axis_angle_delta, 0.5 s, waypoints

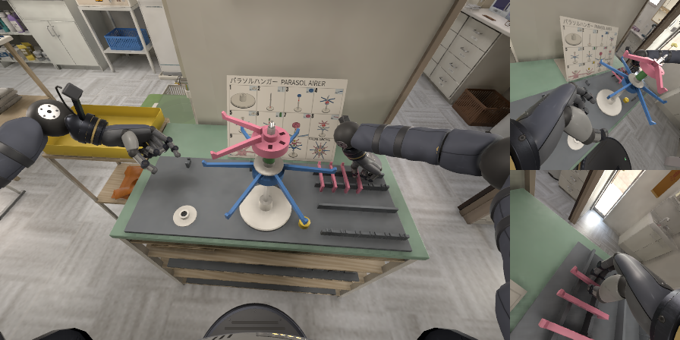R 571 -359 49, 0 0 -100, -7 -100 0, 3, tips 16 39 124, 24 58 125, 7 57 125, -9 40 63, -21 40 56. L 466 219 249, -50 -67 -55, -86 45 22, 39, tips 15 -10 124, 15 -84 125, 7 -43 74, -10 -40 66, -22 -39 59. Base. Head 0 51. Camera 126 0 629, 63 0 -78, 0 -100 0

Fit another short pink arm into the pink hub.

right position: 0.0 0.0 4.4; gripper: 0.0; thumb: 0.1 1.2 -0.5; index: -0.1 -0.6 -0.2; middle: -0.1 -0.5 -0.3; ring: -0.1 0.0 -0.4; little: 0.0 0.1 -0.3
left position: 0.0 0.0 0.0; gripper: 3.9; thumb: 0.0 -0.1 0.0; index: 0.0 0.0 0.0; middle: 0.0 -0.1 0.0; ring: -0.1 0.0 0.0; little: 0.0 0.0 0.0
base: 0.0 0.0 0.0
